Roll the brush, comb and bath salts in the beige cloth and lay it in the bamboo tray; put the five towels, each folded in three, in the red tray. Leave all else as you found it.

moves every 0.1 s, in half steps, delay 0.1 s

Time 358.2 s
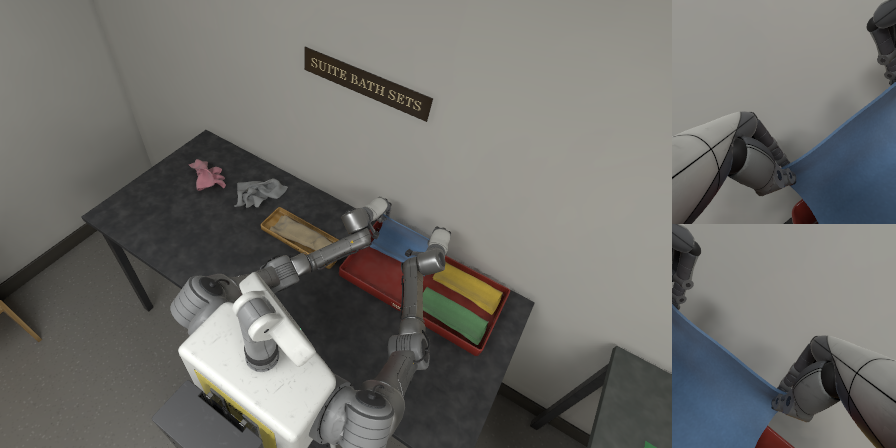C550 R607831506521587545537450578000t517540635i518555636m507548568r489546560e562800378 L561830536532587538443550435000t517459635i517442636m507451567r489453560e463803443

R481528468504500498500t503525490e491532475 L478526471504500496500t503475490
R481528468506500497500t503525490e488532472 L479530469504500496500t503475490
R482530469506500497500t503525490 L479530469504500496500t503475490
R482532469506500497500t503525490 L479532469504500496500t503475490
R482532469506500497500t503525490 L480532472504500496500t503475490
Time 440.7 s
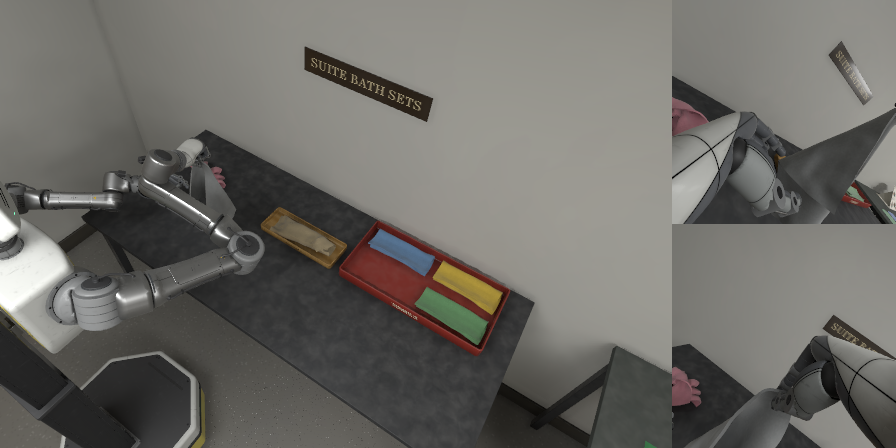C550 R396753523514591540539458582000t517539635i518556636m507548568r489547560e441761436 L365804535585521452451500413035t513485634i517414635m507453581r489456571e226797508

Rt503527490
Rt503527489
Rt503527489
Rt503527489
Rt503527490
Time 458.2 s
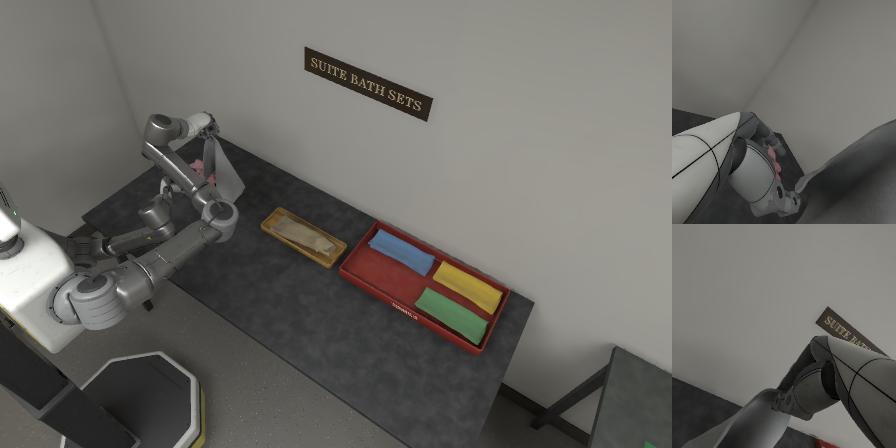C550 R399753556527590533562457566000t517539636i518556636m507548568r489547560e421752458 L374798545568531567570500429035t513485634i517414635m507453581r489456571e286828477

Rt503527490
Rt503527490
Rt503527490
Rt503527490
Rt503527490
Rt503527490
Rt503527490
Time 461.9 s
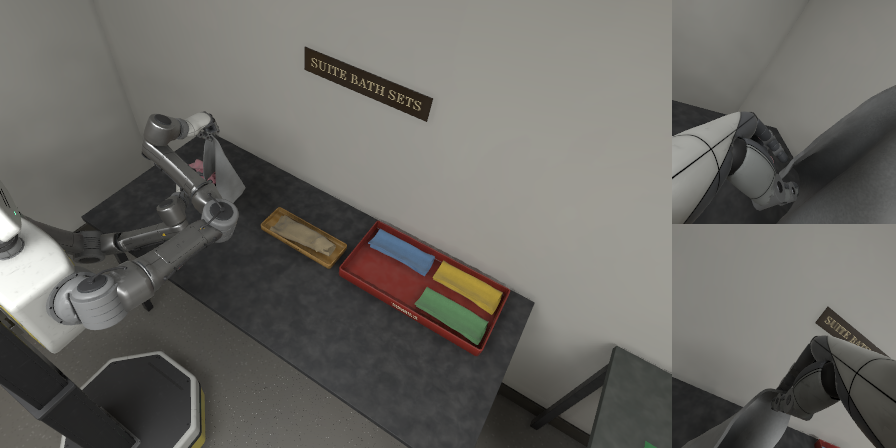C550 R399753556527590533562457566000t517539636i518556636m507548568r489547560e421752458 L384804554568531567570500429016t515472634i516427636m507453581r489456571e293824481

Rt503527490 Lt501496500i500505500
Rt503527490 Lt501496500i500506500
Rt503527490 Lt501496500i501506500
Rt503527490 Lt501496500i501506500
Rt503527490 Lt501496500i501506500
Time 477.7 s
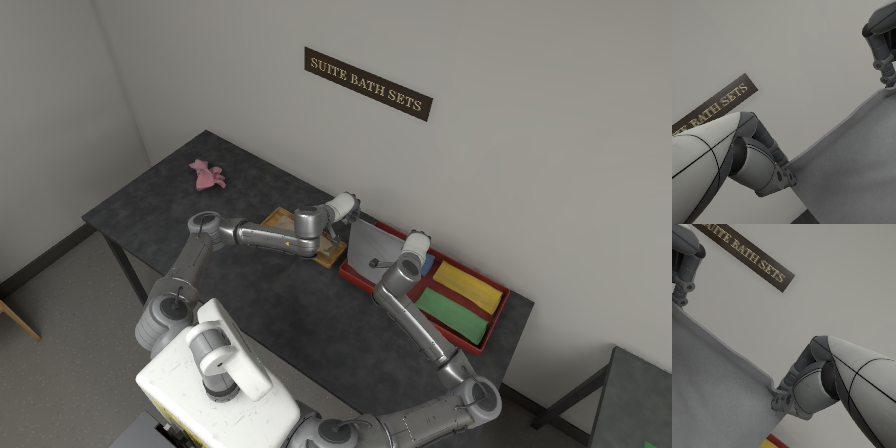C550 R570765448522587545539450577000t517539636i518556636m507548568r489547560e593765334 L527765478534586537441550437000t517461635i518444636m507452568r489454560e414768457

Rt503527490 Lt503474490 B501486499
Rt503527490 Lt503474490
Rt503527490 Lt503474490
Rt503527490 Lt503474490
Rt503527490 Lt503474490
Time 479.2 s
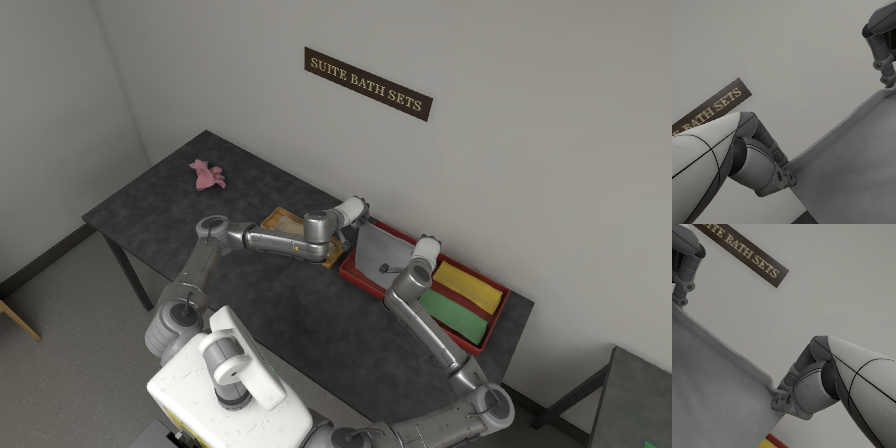C550 R574765446523587544539450577000t517539636i518556636m507548568r489547560e597765332 L531765476534586537441550437000t517461635i518444636m507452568r489454560e417768456

Rt503527489 Lt503474490
Rt503527490 Lt503474490
Rt503527490 Lt503474490
Rt503527490 Lt503474490
R500498503t503527490 L499498501t503474490
R500498508t503527490 L499498507t503474490
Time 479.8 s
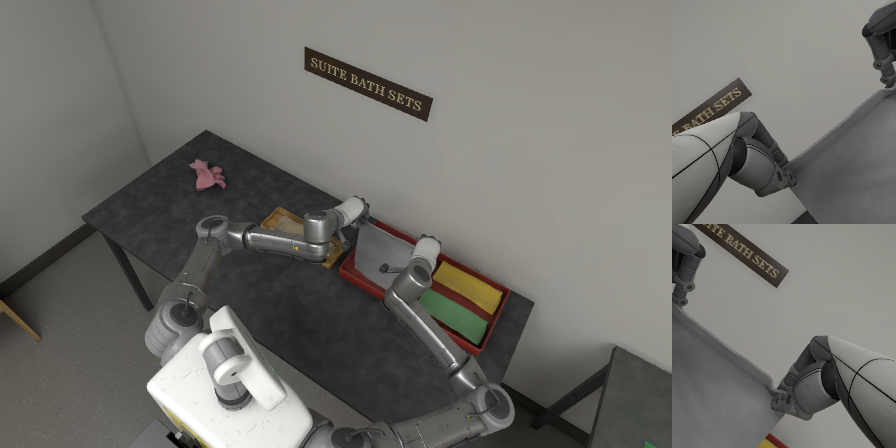C550 R574765446523587544539450577000t517539636i518556636m507548568r489547560e596765332 L531765476534586537441550437000t517461635i518444636m507452568r489454560e417768455

R502498513t503527490 L500498514t503474490
R502498516t503527490 L500498517t503474490
R502498521t503527490 L502498521t503474490
R502498527t503527490 L503498525t503474490
R506498534500498500500t503527490 L505498532500498500500t503474490
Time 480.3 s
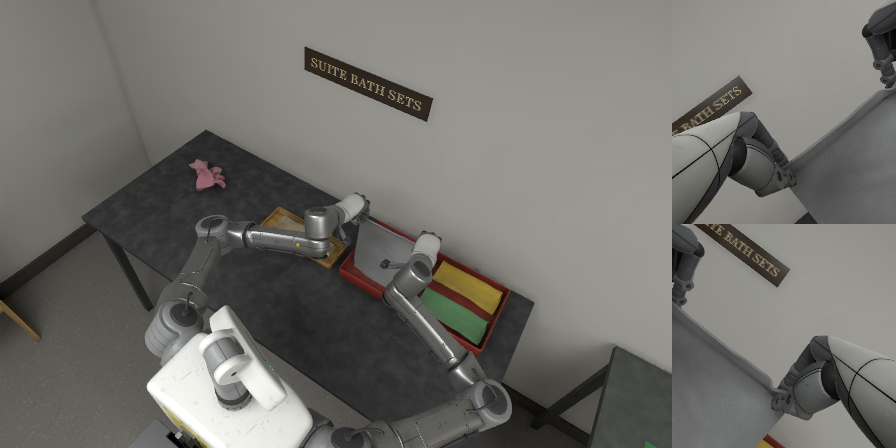C550 R575765451522587544539450577000t517539636i518556636m507548568r489547560e595764336 L531765481534587537441550437000t517461635i518444636m507452568r489454560e417767456

R509498537t503527490 L506498537t503474490
R509500539t503527490 L508500538t503474490
R511500541t503527490 L509500539t503474490
R511498541501498499500t503527489 L509500539501498499500t503474490
R512500539t503527489e488492524 L511500538t503474490e513492501
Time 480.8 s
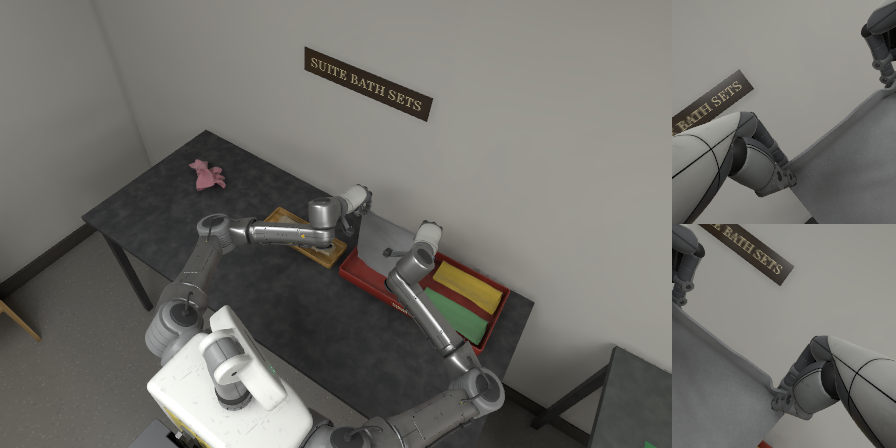C550 R578766460522587544539451578000t517539636i518556636m507548568r489547560e592764342 L533766490534587537441550436000t517461635i518444636m507452568r489454560e418766456

R515500536t503527490e489492523 L512502537t503474490
R515502534t503527490e486496526 L512502534t503474490
R516504532503498500500t503527490e488498521 L513504532500498500500t503474490
R518502534t503527490 L516502532t503474490
R519504532t503527490 L521506531t503474490
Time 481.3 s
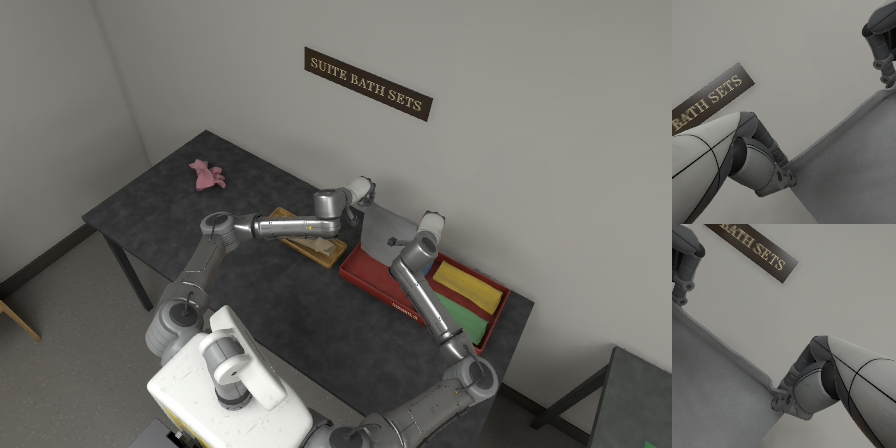C550 R582767471522587544538451578000t517539636i518556636m507548568r489547560e589762347 L537767500533587537442550435000t517461635i518444636m507452568r489454560e421764456

R522508532t503527490 L522508532t503474490
R523514531t503527490 L522514532t503474490
R522518532t503527490 L521518531t503474490
R520524528t503527490 L519524529t503474490
R518526525t503527490 L518526525t503474490
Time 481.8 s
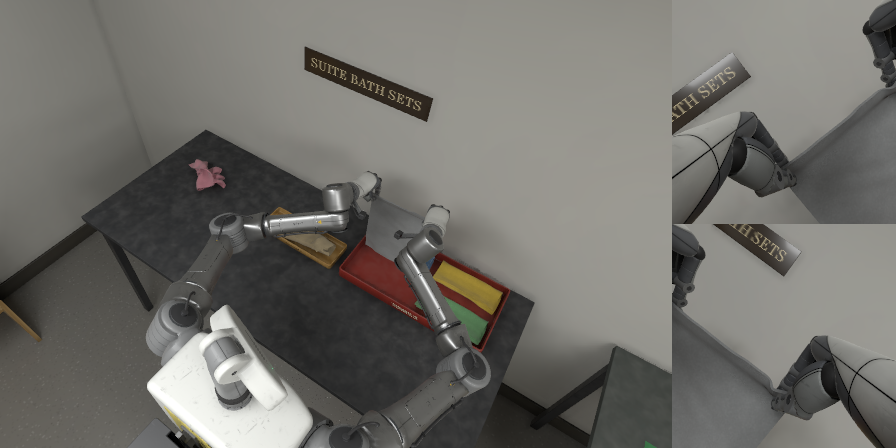C550 R588771481521587545537450578000t517539636i518556636m507548568r489547560e585762354 L543771510533587537442550435000t517461635i518444636m507452568r489454560e429765455

R513528518t503527490 L513526518t503474490
R509524511t503527489 L509524511t503474490
R506524506t503527489 L504524507t503474490
R504522504t503527490 L502522504t503474490
R503520503t503527490 L501518501t503474490
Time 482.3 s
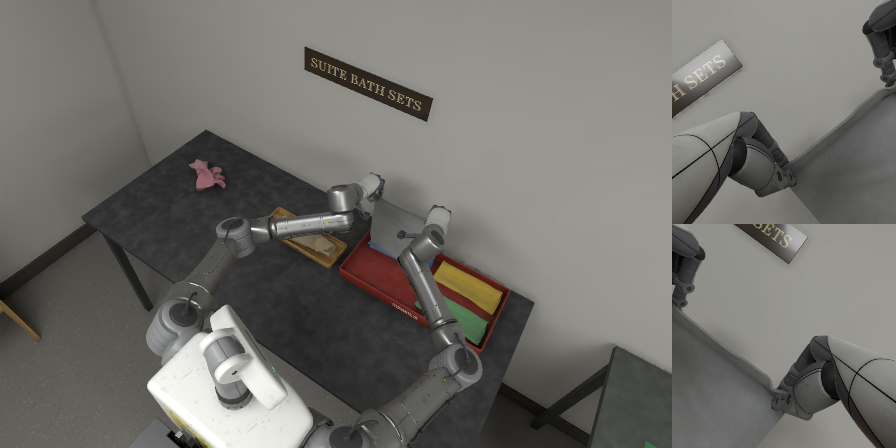C550 R591778486521587545537450578000t517539635i518556636m507548568r489547560e582765356 L546778515533587537443550435000t517461635i518444636m507452568r489454560e432768454

R500514500t503527490 L501514501t503474490
R501512499t503527490 L501512499t503474490
R501508499t503527490 L499508499t503474490
Rt503527490 L499504499t503474490e506496500
R497498497t503527490 Lt503474490
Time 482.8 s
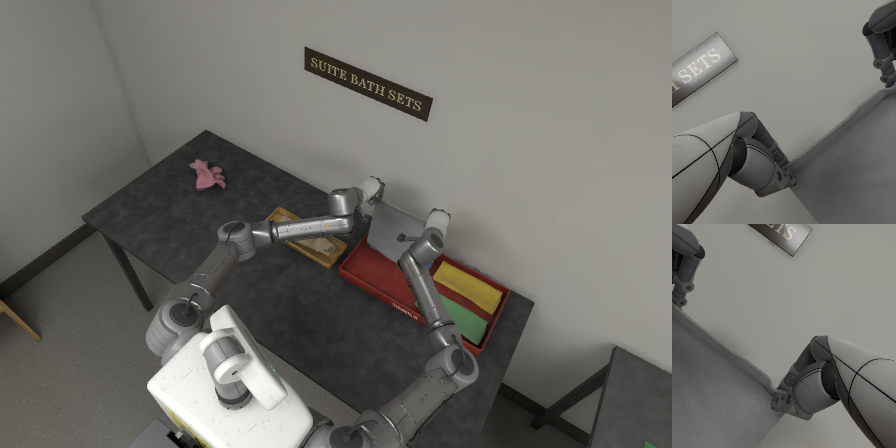C550 R592782486521587545537450578000t517539636i518556636m507548568r489547560e581767356 L547782516533587537443550435000t517461635i518444636m507452568r489454560e433770453

Rt503527490 Lt503474490
Rt503527490 Lt503474490
R500498497t503527490 Lt503474490
Rt503527490 Lt503474490
Rt503527489 Lt503474490
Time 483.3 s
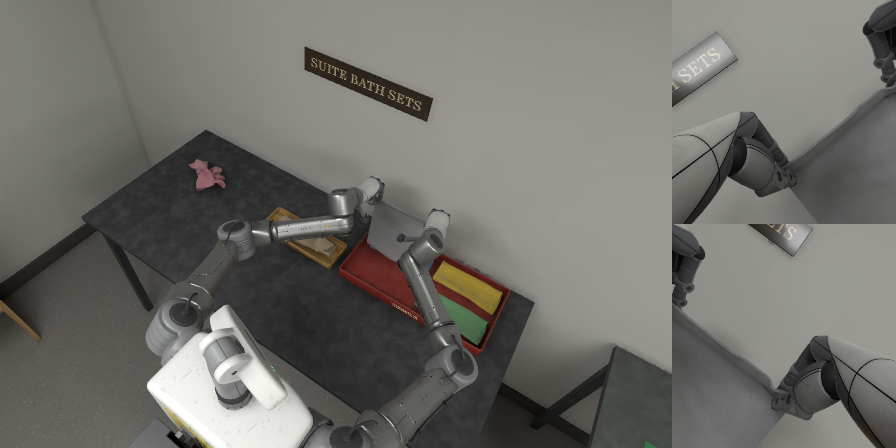C550 R592782486521586545537450578000t517539636i518556636m507548568r489547560e581767356 L547782516533587537443550435000t517461635i518444636m507452568r489454560e432769453

Rt503527489 Lt503474490
Rt503527490 Lt503474490
Rt503527490 Lt503474490
Rt503527490 Lt503474490
Rt503527490 Lt503474490
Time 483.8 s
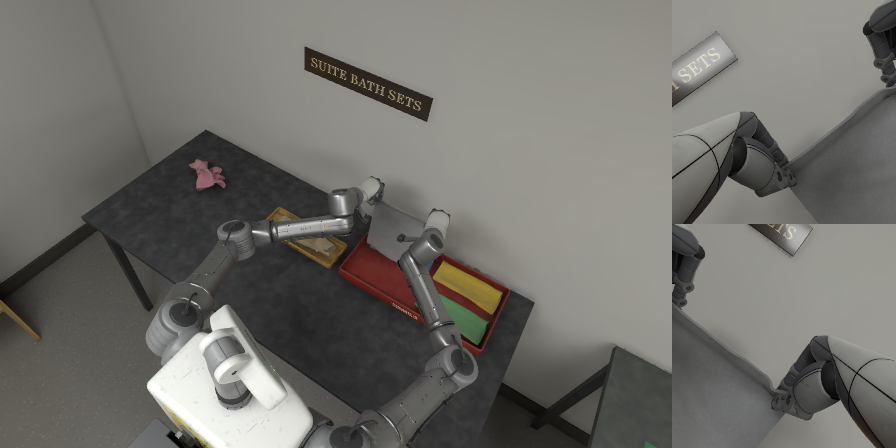C550 R592782486521586545537450578000t517539636i518556636m507548568r489547560e581767356 L547782516533587537443550435000t517461635i518444636m507452568r489454560e432769453

Rt503527490 Lt503474490
Rt503527490 Lt503474490
Rt503527490 Lt503474490
Rt503527490 Lt503474490
Rt503527490 Lt503474490
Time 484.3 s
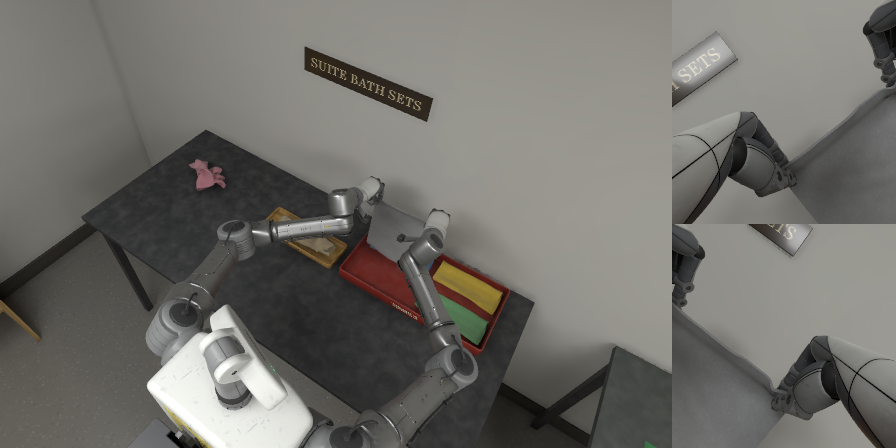C550 R592782486521586545537450578000t517539636i518556636m507548568r489547560e581767356 L547782516533587537443550435000t517461635i518444636m507452568r489454560e432769453

Rt503527490 Lt503474490
Rt503527490 Lt503474490
Rt503527490 Lt503474490
Rt503527489 Lt503474490
Rt503527489 Lt503474490
Rt503527490 Lt503474490
Rt503527490 Lt503474490
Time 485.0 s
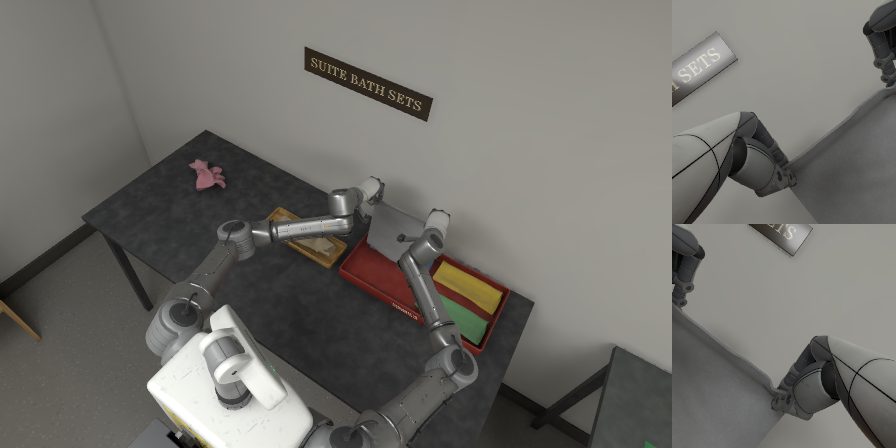C550 R592782486521586545537450578000t517539636i518556636m507548568r489547560e581767356 L547782516533587537443550435000t517461635i518444636m507452568r489454560e432769453

Rt503527490 Lt503474490
R500500500t503527490 L500500500t503474490
R503502503t503527490 L503502503t503474490
R504504504t503527490 L504504504t503474490
R504508504t503527490 L504506504t503474490
R499510499t503527490 L499510499t503474490
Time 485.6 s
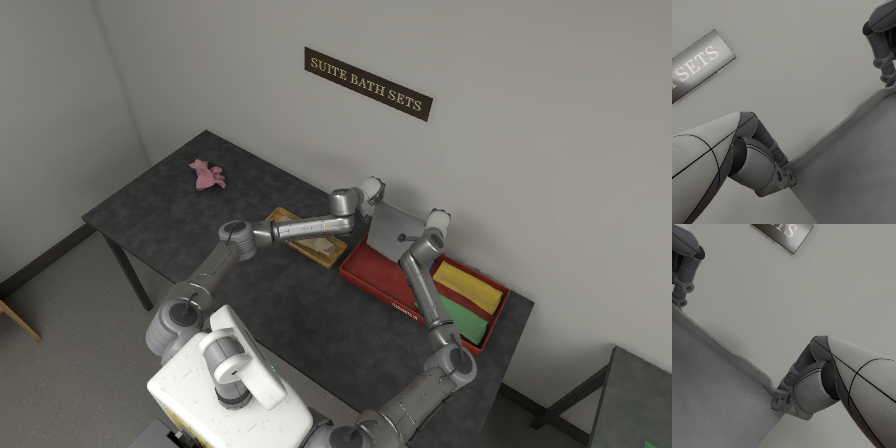C550 R593783488521587545537450578000t517539636i518556636m507548568r489547560e580767357 L548783517533587537443550435000t517461635i518444636m507452568r489454560e433769453

R493510490t503527490e500504497 L493510490t503474490
R487510479t503527490 L484510479t503474490
R481512468t503527490 L479512469t503474490
R478516465t503527490 L479514467t503474490
R479518469t503527490 L481520468t503474490
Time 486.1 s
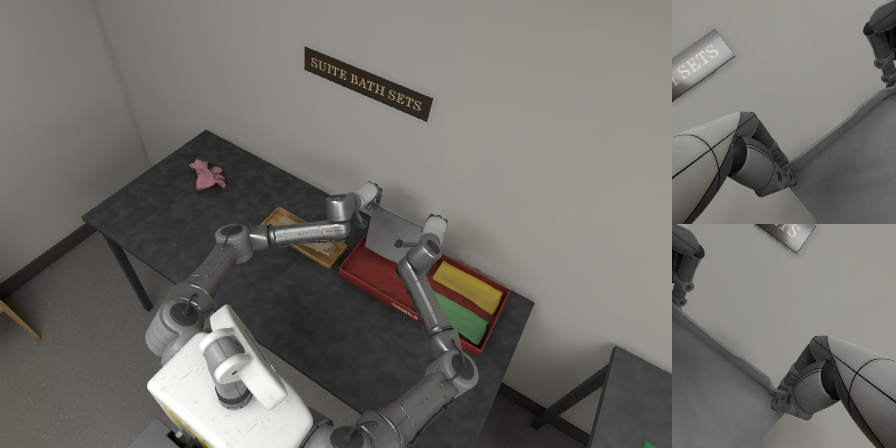C550 R590787483522586546537450578000t517539636i518556636m507548568r489547560e582770354 L545787513533586538443550435000t517461635i518444636m507452568r489454560e430773452

R482522472t503527490 L482522472t503474490
R485524475t503527489 L482524475t503474490
R485526475t503527489 L484524476t503474490
R484524476t503527490 L484524476t503474490
R482524475t503527490 L484524476t503474490e486516495
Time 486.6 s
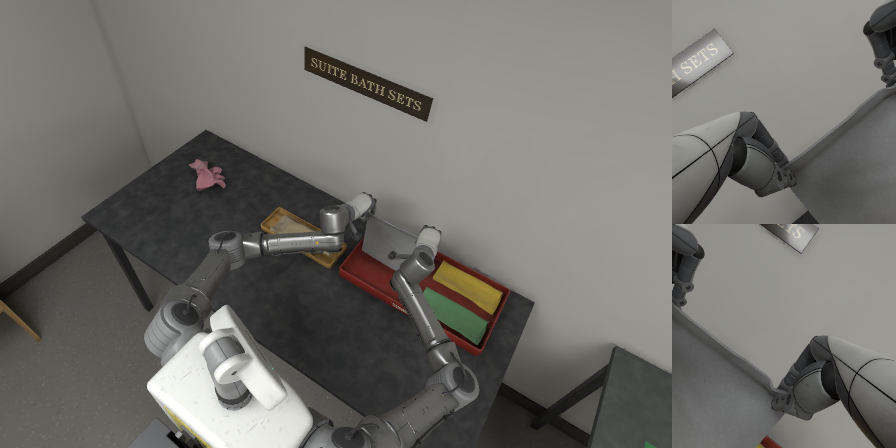C550 R585793477522586545537450578000t517539635i518556636m507548568r489547560e583776348 L541793506533587538443550435000t517461635i518444636m507452568r489454560e425779450

R485524475t503527490 L484524476t503474490
R485524475t503527490e503514486 L484524473t503474490
R484524476t503527490 L485524475t503474490
R484524476t503527490 L484524476t503474490
R485524478t503527490 L485524478t503474490
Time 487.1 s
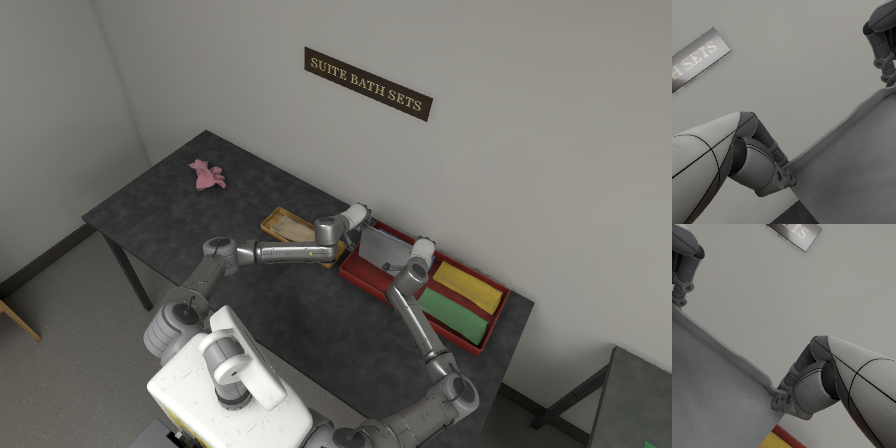C550 R581800471522586545537450578000t517539636i518556636m507548568r489547560e583782343 L537800500533586538443550435000t517461635i518444636m507452568r489454560e420784448

R487522479t503527490 L487522479t503474490
R490518482t503527490 L490518482t503474490
R491514486t503527490 L491514486t503474490
R493512487t503527490 L493512487t503474490
R493508490t503527490 L494508492t503474490
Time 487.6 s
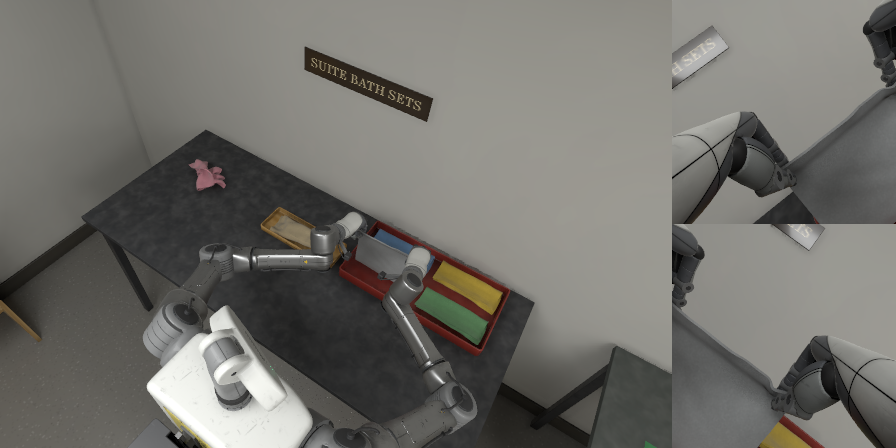C550 R579805467521586545537450578000t517539636i518556636m507548568r489547560e583786339 L534806496533587538443550435000t517461635i518444636m507452568r489454560e416789446

R496506493t503527490 L496506493t503474490
R497502494t503527490 L497502494t503474490
R498500496t503527490 Lt503474490
Rt503527489 Lt503474490
Rt503527489 Lt503474490
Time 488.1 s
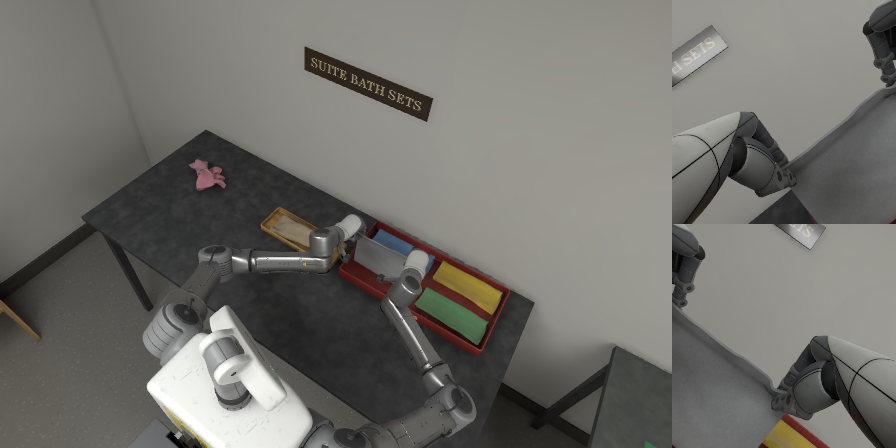C550 R578807466522586545537450578000t517539636i518556636m507548568r489547560e583788338 L533807495533587537443550435000t517461635i518444636m507452568r489454560e415790445

Rt503527490 Lt503474490
Rt503527490 Lt503474490
Rt503527490 Lt503474490
Rt503527490 Lt503474490
Rt503527490 Lt503474490
Rt503527490 L499498499t503474490
R499500499t503527490 L501500501t503474490
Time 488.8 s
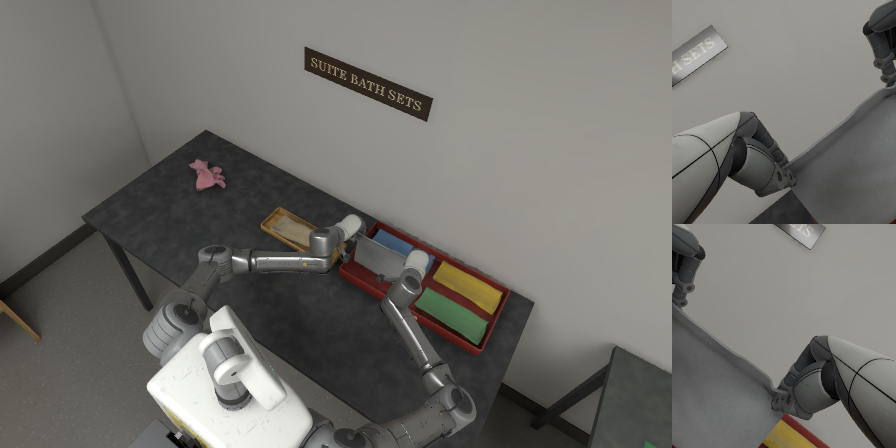C550 R578807466521586545537450578000t517539636i518556636m507548568r489547560e582788338 L533807495533587537443550435000t517461635i518444636m507452568r489454560e415790445

R500504500t503527490 L503504506t503474490
R503508503t503527490 L507506510t503474490
R507510507t503527490 L510508515t503474490
R512512517t503527490 L516512524t503474490e526492502
R516514527t503527490 L521516531t503474490
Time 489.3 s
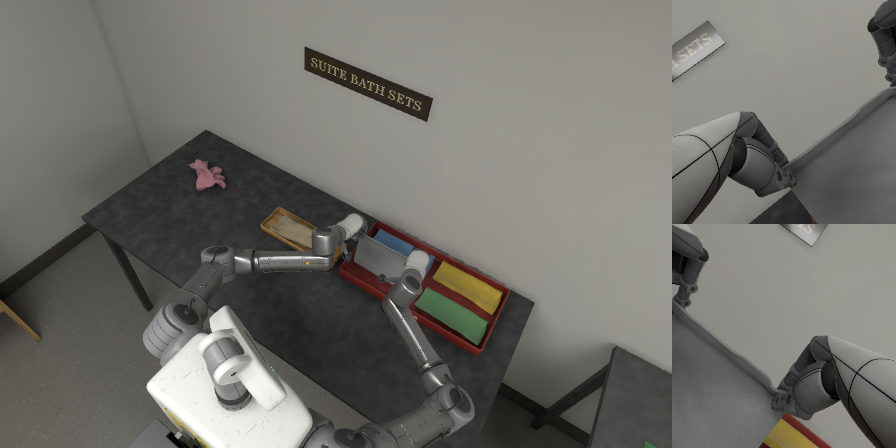C550 R579809467521587545537450578000t517539636i518556636m507548568r489547560e582788339 L535809498533587537443550435000t517461635i518444636m507452568r489454560e417790445

R522516532t503527490 L523516533500500500500t503474490
R525516535499500501500t503527490 L522516532t503474490
R525516535t503527489e485488536 L521516531t503474490
R522518532t503527490 L519518529500500500500t503474490
R519522526t503527490 L516522527t503474490
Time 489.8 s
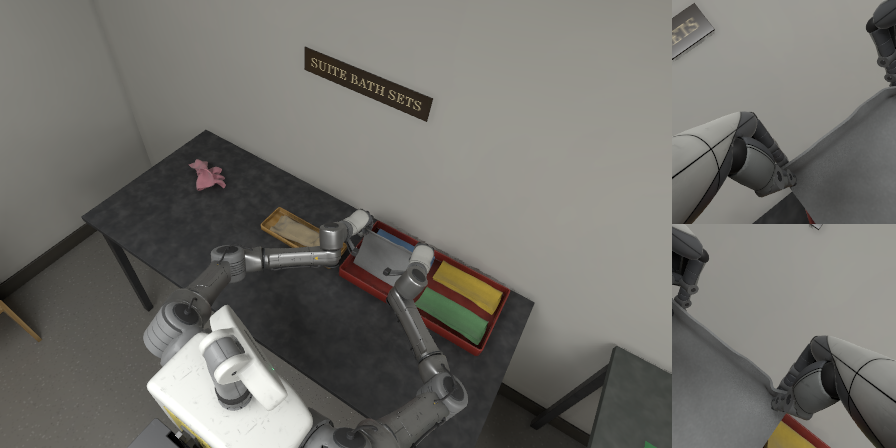C550 R585814477521587544538451579000t517539636i518556636m507548568r489547560e578787345 L541814507533587537442549435000t517461635i518444636m507452568r489454560e425789445

R518524525t503527490 L516524524t503474490
R517528522t503527490 L515528522500500500500t503474490
R516530521500500500500t503527489 L516530521t503474490
R513530518t503527490 L513530518t503474490
R510528515t503527490 L510528515t503474490
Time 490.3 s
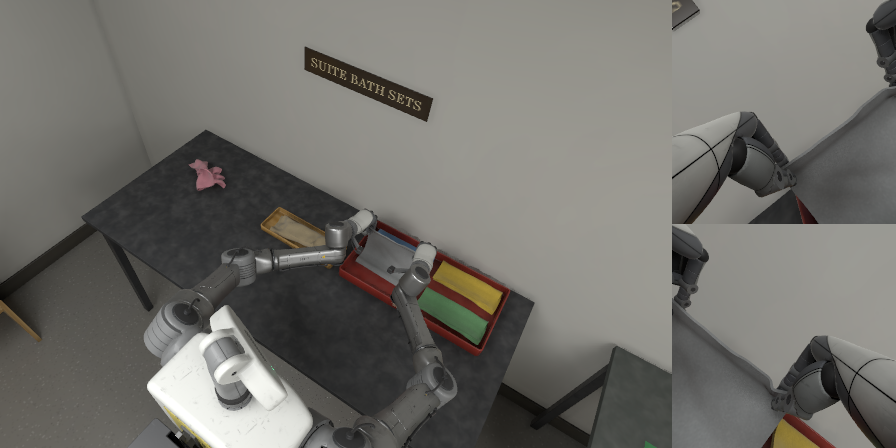C550 R590822484520587544538452579000t517539636i518556636m507548568r489547560e573788352 L546822514532587536442549434000t517461635i518444636m507452568r489454560e433790443

R506524511t503527490 L507524513t503474490
R506518508t503527490 L506520508t503474490
R504512504t503527490 L502514504t503474490
R503508500t503527490 L501508501t503474490
R498506496t503527489 L497504497t503474490
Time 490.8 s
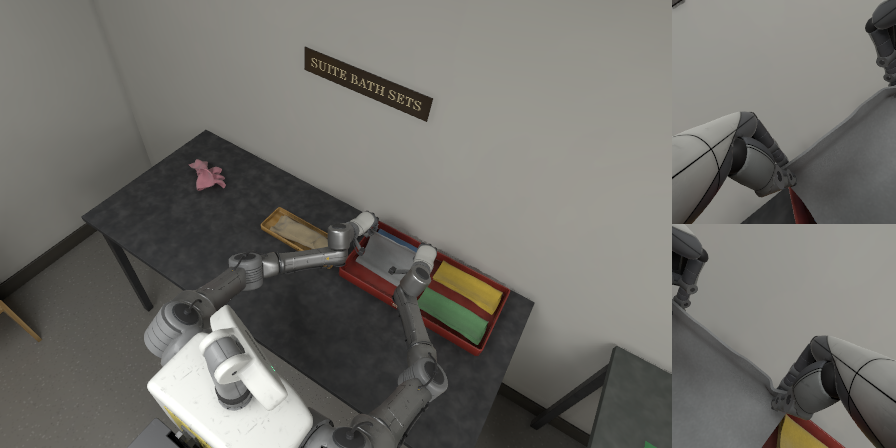C550 R592828487521587544538451579000t517539636i518556636m507548568r489547560e567789356 L548829517532587536442549435000t517461635i518444636m507452568r489454560e439792440

R494506492t503527489 L494504492t503474490
R490508485501500499500t503527490 L490510485t503474490e496508496
R487516476t503527490 L484516479501500499500t503474490e488516492
R482522472503500497500t503527490 L481522474503500497500t503474490e486526486
R481524471504500498500t503527490 L481526471503500497500t503474490e484530482
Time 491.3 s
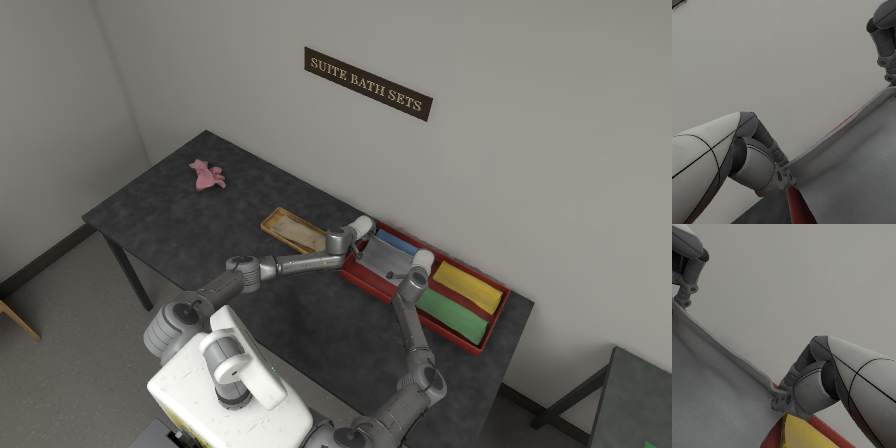C550 R590832484521587545537450579000t517539636i518556636m507548568r489547560e567792354 L546832514533587537443550435000t517461635i518444636m507452568r489454560e437794439

R481528471504500498500t503527490e492528479 L481528471504500498500t503474490
R482530472504500498500t503527490e492526479 L481528471504500498500t503474490
R482530472504500498500t503527490 L482530472503500497500t503474490
R484530471504500498500t503527490 L482530472503500497500t503474490
R481530471504500498500t503527490 L481530474504500496500t503474490
